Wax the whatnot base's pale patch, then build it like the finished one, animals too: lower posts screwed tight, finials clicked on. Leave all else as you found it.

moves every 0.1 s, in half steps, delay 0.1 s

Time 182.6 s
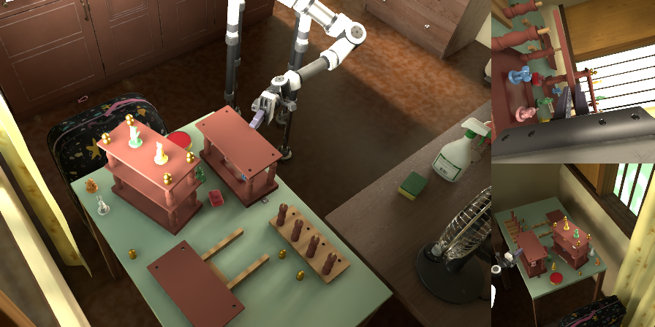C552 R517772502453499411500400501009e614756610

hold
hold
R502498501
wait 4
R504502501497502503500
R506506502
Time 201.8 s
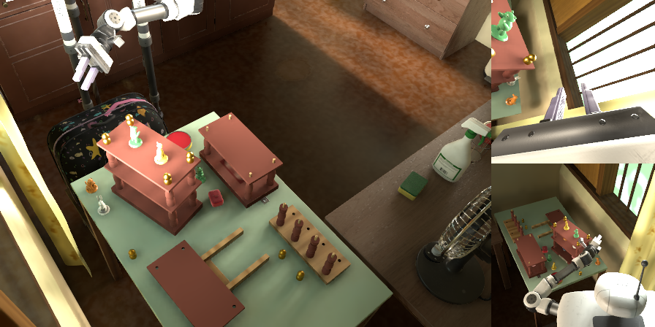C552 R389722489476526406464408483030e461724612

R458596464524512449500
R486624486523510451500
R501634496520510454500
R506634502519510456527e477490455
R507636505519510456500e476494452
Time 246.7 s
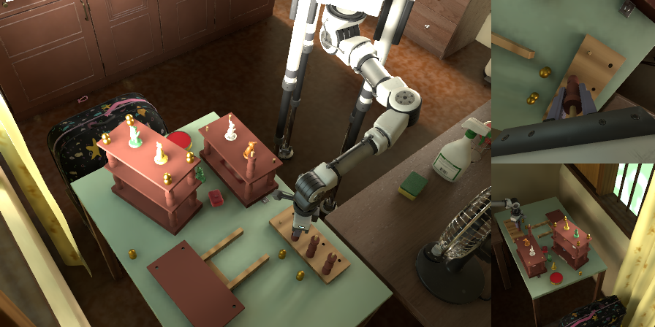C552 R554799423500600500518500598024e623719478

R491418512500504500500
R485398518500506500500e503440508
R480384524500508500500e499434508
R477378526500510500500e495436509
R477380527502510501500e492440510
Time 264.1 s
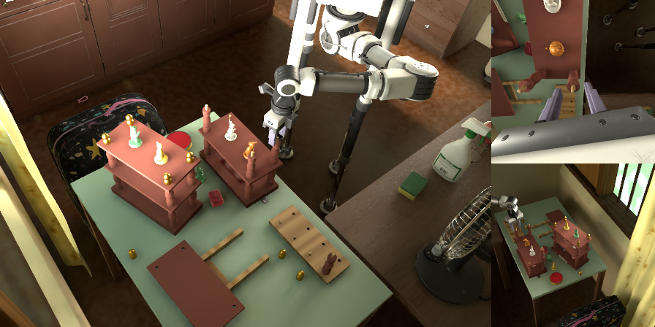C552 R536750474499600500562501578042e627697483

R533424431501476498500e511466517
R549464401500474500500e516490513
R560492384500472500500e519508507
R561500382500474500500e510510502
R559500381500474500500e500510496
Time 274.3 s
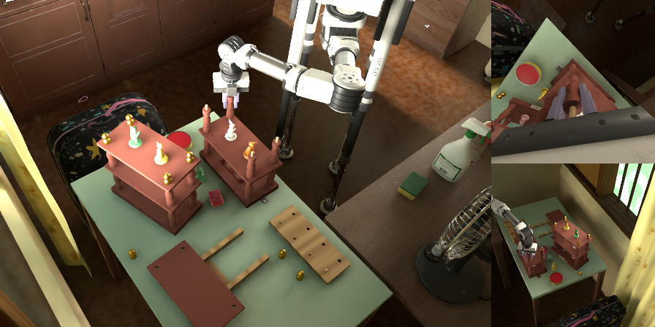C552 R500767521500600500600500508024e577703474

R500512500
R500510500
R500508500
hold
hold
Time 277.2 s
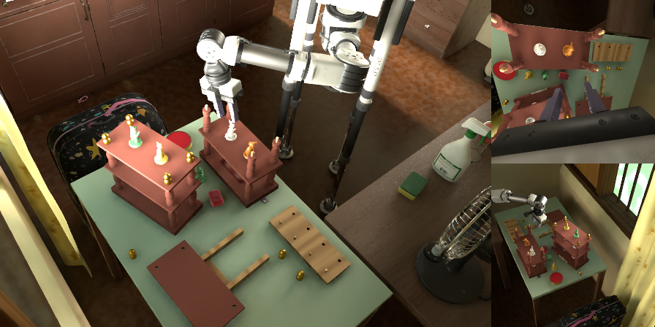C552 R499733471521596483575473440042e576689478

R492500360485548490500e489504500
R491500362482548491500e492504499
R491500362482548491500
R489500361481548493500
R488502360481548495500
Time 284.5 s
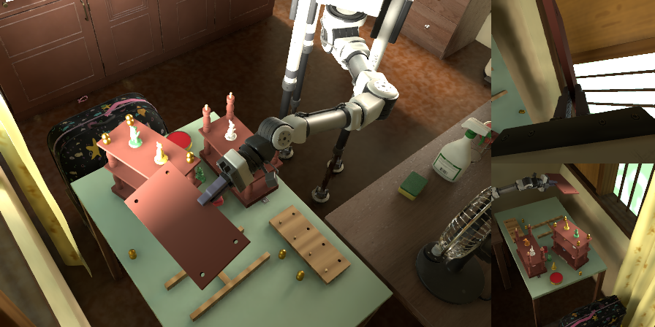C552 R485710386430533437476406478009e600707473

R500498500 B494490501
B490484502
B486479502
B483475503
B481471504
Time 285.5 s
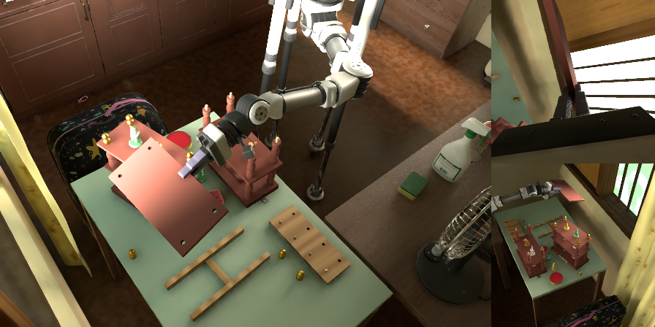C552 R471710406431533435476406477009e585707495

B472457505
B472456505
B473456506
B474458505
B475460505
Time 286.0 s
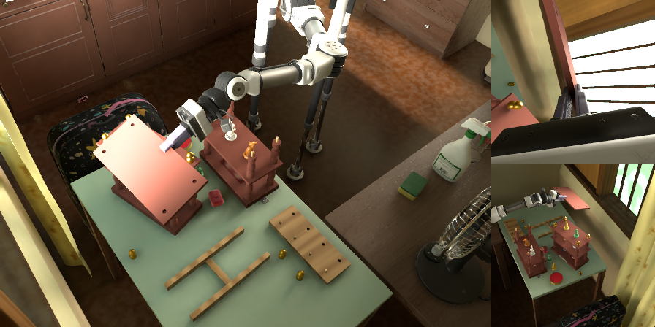C552 R458710425433533434477406477009e570707517

B476463504
B478466504
B480470504
B483474504
B486478503
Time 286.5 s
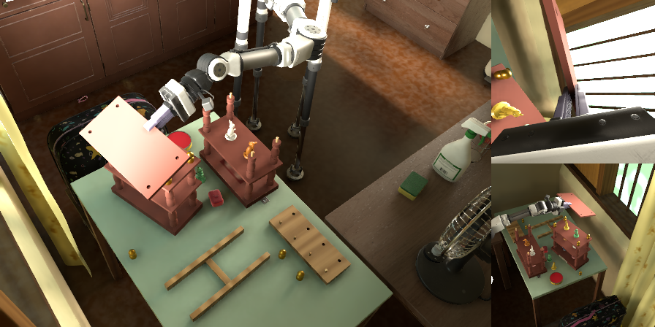C552 R447710441434533433477406476009e558707534

B489483502
B492488501
B495493501
hold
hold
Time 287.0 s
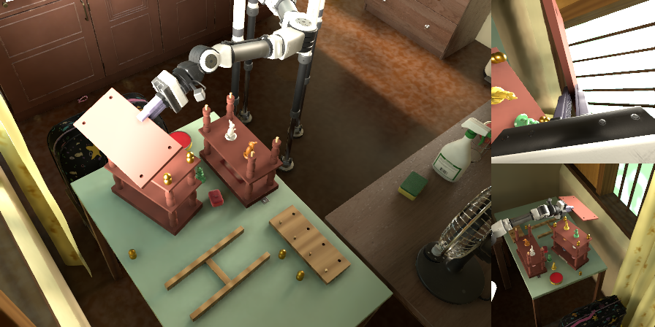C552 R442710447434533432477406476009e552707541

hold
hold
hold
R520502516497500501500
R543508532497500503500
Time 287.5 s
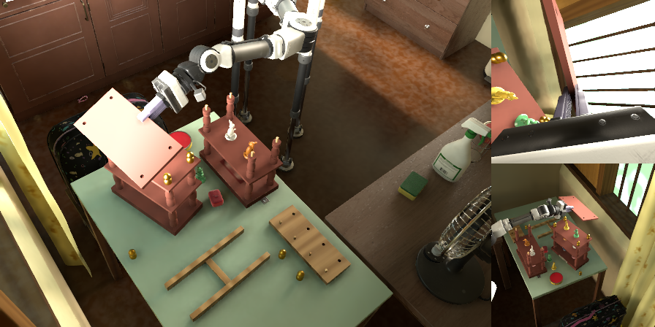C552 R443710448434533432477406476009e554708542

R570512546496502505500
R583514558493504506500
R589516562492506505500
R589518564493506506500e606528552
R589518562493506506500e600530558
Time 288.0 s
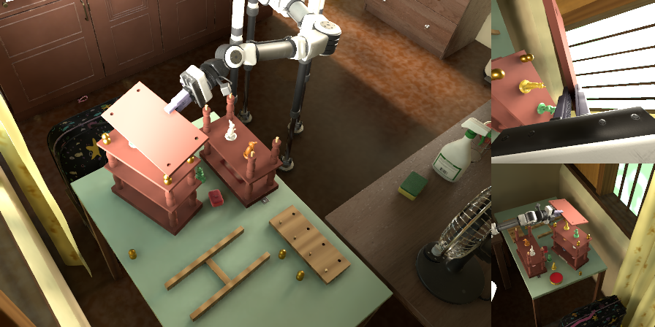C552 R460714460432527432480404481009e575714548

R589522562493508506500
R588530560493510506500
R587538557494508504500
R585544557494508504500
R583546556496508505500
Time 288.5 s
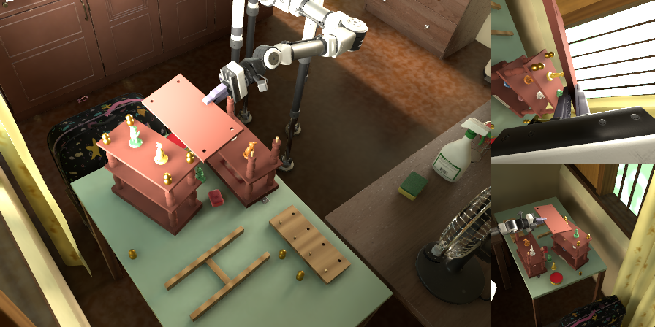C552 R484721476426521436484402487009e600721566

R584550554495504507500
R584552554493502508500
R582554553491502512500
R579552550490502515500
R569554544489500517500
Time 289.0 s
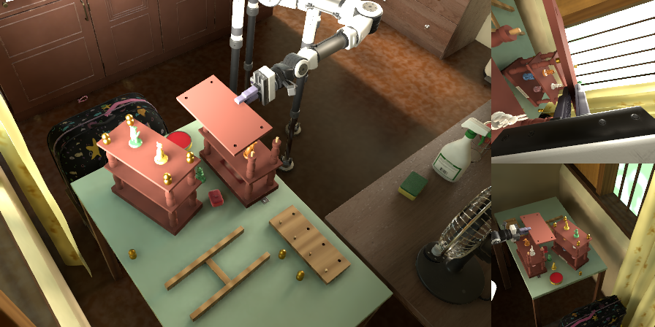C552 R506734490422512438490401494009e616718590

R555554534487500516500
R533542521491500512500
R512526509
R499512502
hold
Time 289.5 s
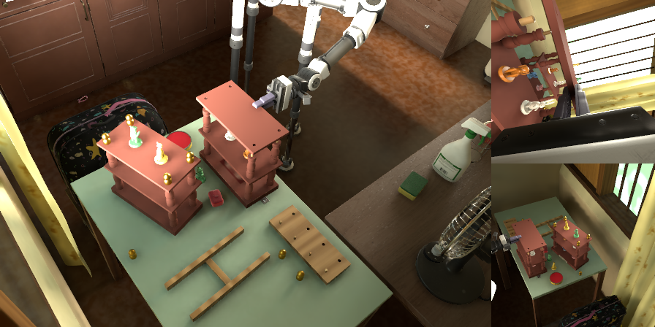C552 R517745498422499438501400501009e621719600

hold
hold
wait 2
R503498499
R503496499
hold
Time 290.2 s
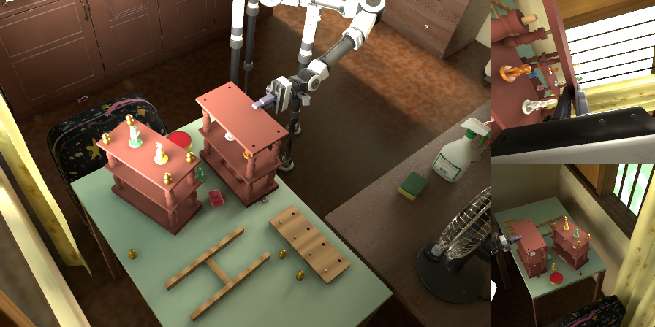C552 R517746498422499438501400501009e620719600

hold
hold
R500502500
R502504501500502500500
R502506501
R502506501
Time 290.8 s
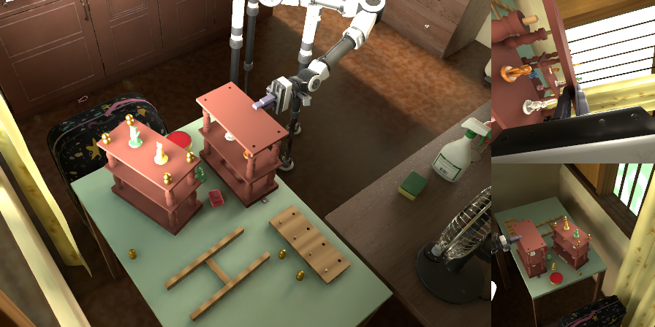C552 R518746498421499438501400501009e620718600

R499506502499502502500
R501506503
R502508501
R500510500
R500510500
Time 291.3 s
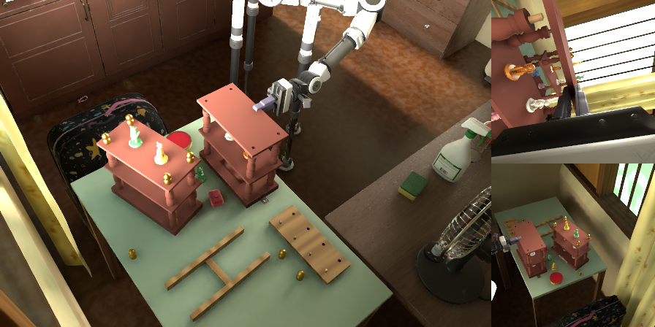C552 R518749498420499439501400501009e620717599

R500510500
R500510500e497498492
R499510502e498500495
R500510500e499506497
R500510500e499510497
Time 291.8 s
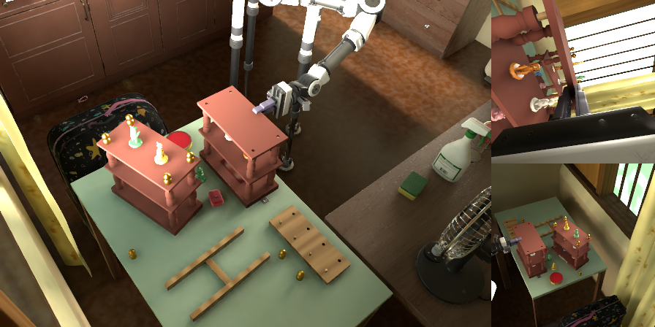C552 R518752499420499439501400501009e620718598

R500508500e499508497
R500510500e499510497
R500510500e502514501
R500508500
R502508501
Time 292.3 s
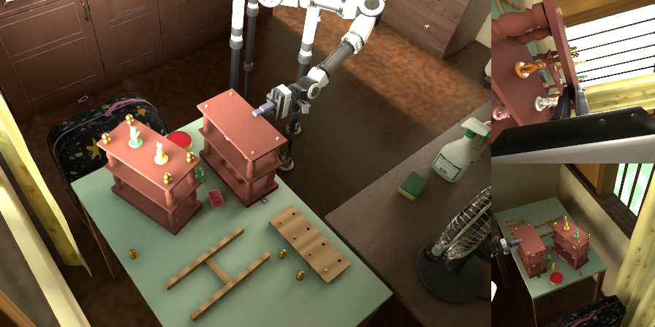C552 R518755498420499440501400500009e620720597

hold
hold
R500500500
R500498500501500498521
hold
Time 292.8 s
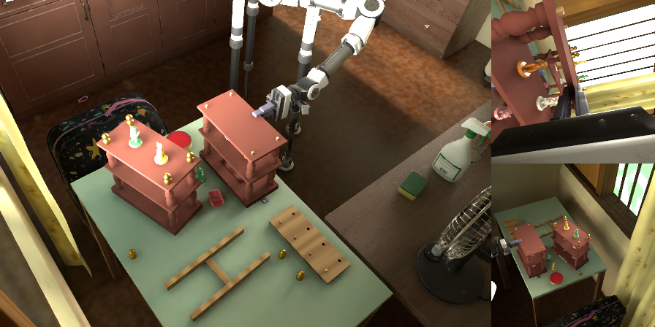C552 R518755499420499439501400501009e620721598

hold
hold
hold
hold
hold
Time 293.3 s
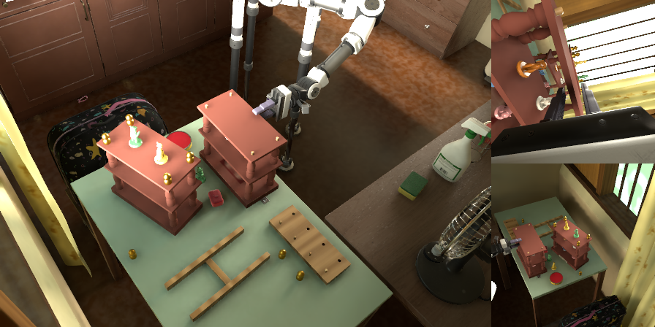C552 R518755499420500439500400500030e620720598

hold
R512498509
R523492518
R529468524501502496500
R526438523503502493500e499406530
R504410517503504486500e485374522
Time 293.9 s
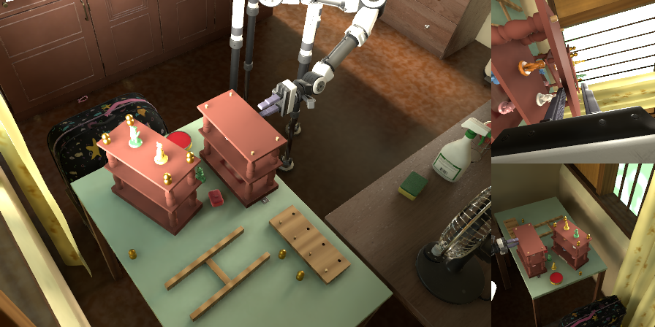C552 R523750502420502440498400500030e621714602

R473398509505506481500e471374508
R426426503508510475500e467412479
R390466502509510471500e461452444
R371494500507510471500e459476422
R369504501505510470500
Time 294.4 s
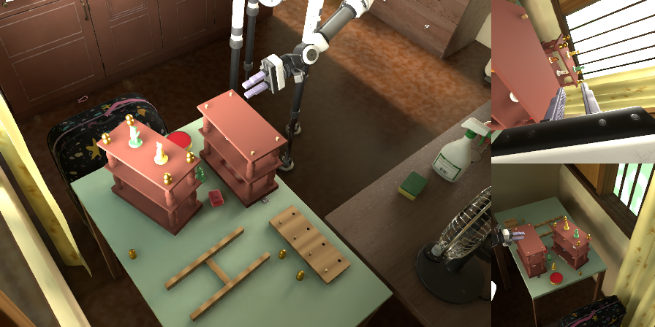C552 R506733504419522446477403495030e614689599

R370508503506510468500
R371508501506508468500e428484404
R371506501505508470500e425504400
R373506502505510470500e420530396
R373506502503510469500e411550393
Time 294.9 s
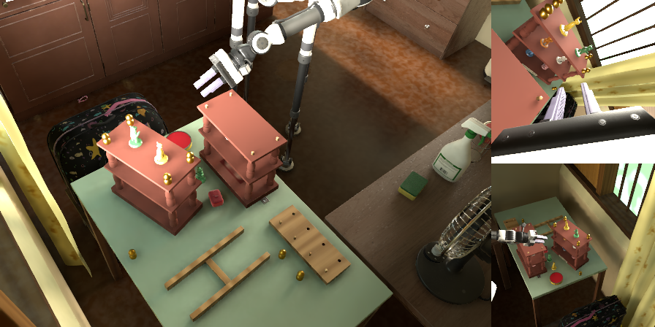C552 R472735504424547455450414493030e597685574

R373506502503510469500e393546399
R375506501503510469500e372518414
R374506503503510469500e359494433
R374504503501508468500e350500444
R375508501500508468500e342504458
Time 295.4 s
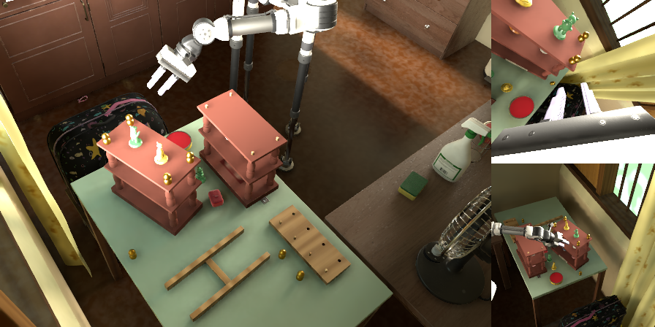C552 R438737505437569463427432497030e567692549

R380524501500510466500e340502475
R393544499499512463500e343502491
R431580501499510463500e377518497
R470614499497510464500e415536497
R497632497495510468500e439542496
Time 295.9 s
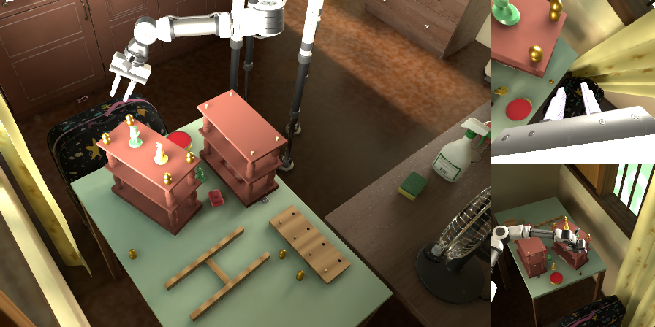C552 R412754505463587468407463506030e523697543

R505634498497510469510e447544499
R509632499497508469500e448550501
R509632499495508468500e442554505
R507632498494510470500e441558509
R505626498496508473500e441560514
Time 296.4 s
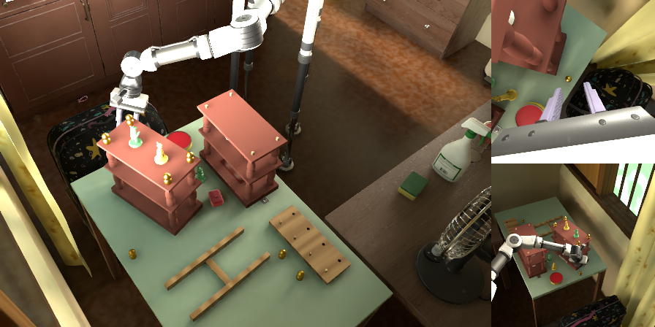C552 R414786505484593468402488514040e511708543

R503600493496506481500e453556512
R500568489499502491500e472540506
R501534492499500497500
hold
hold
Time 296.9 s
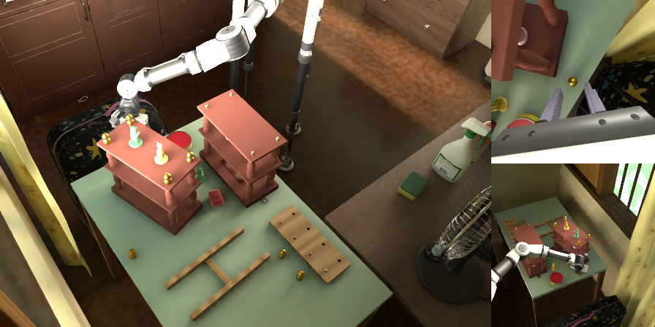C552 R414805503494594466402500518040e501720546

hold
R499520491
R496540481
R496550481
R496544483
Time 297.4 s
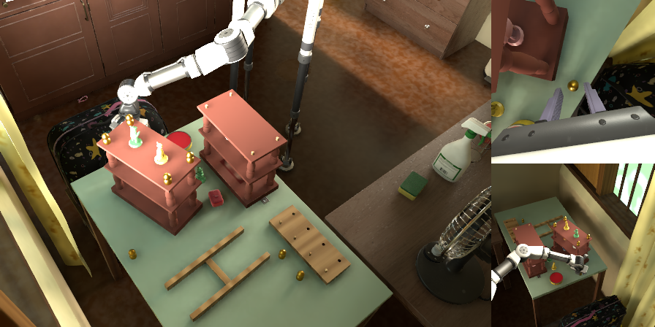C552 R414812500494594467402500518040e498725547

R497528490
R500510496
hold
R500498500500500500460
hold
hold
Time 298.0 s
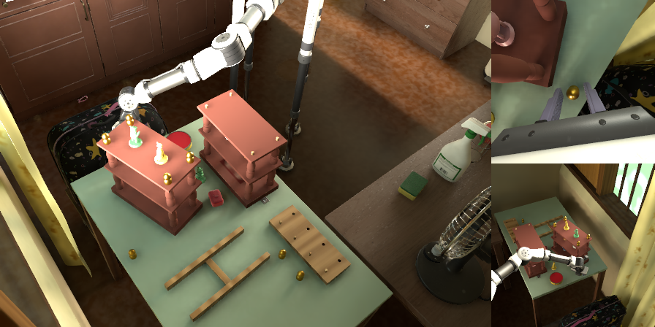C552 R414816499494594466402500518040e497728547

hold
hold
hold
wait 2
R500486500
R501468503
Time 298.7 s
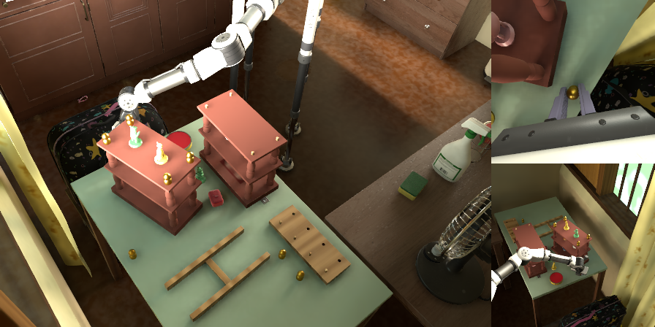C552 R413815499494594467402500518021e497728547

R505438510498494499500
R508414523496488499500
R516396530496480499500e517418494
R530390533497474497500e522410498
R551390524498468499500e538414495
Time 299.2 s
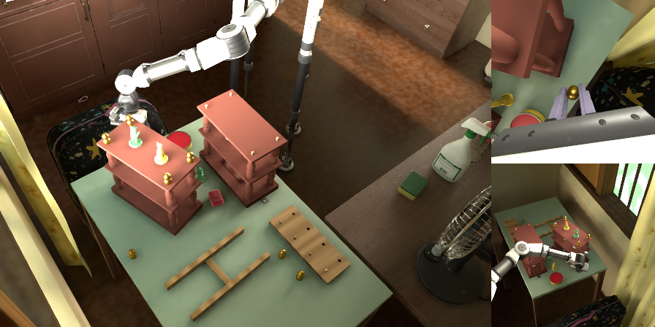C552 R416795504498593463400501507021e503711545

R565398508499464502500e556428494
R581412484503462503500e563442492
R591428464506464502500e565456493
R596442447506466502500e564466495
R597452437504468501500e560476495
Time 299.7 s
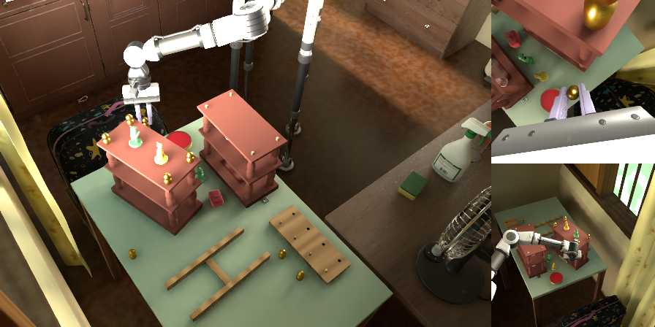C552 R433772502507593464402499478021e516698544

R597460432504470501500e557484496
R596466430504474501500e555488498
R598468431504476501500e550492498
R599466431502476501500e547490501
R601468434502476501500e542492501
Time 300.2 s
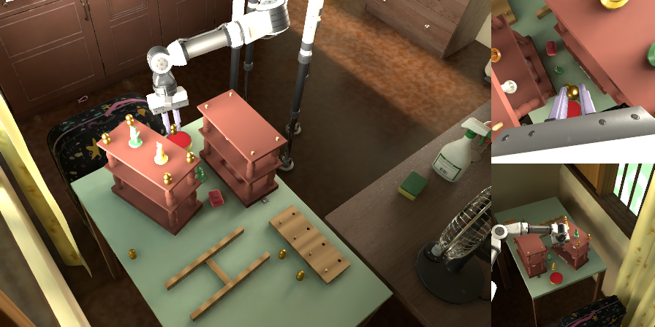C552 R459762485514595471411499454021e531693543

R603466439503478499500e540492503
R603464443503478499500e537492504
R604460448502478501500e538490506
R605454455500480500500e544500504
R609450463499480497500
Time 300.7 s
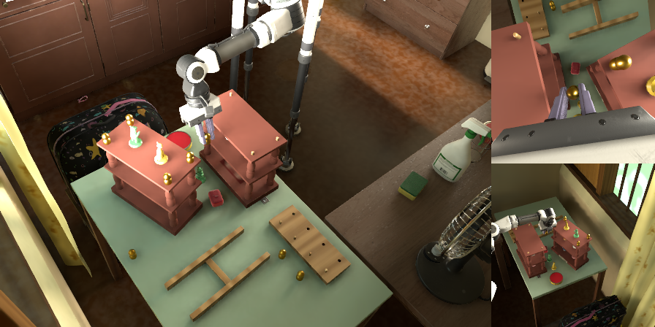C552 R487752469519595476423500436021e542691544

R613454473497480497500
R608460482495482496500
R572494491497488497500
R531528497499494497500
R507532498
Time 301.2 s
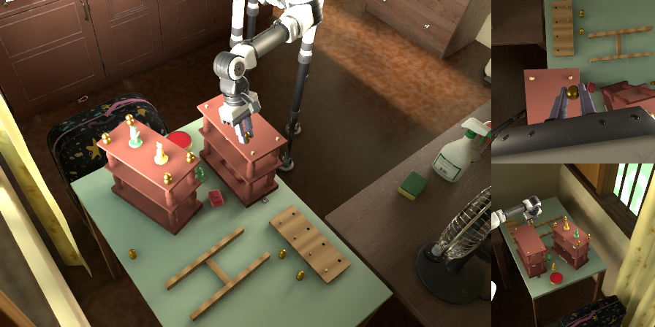C552 R513742462525594478435499424021e555690547

hold
hold
hold
hold
R503502497e494494498
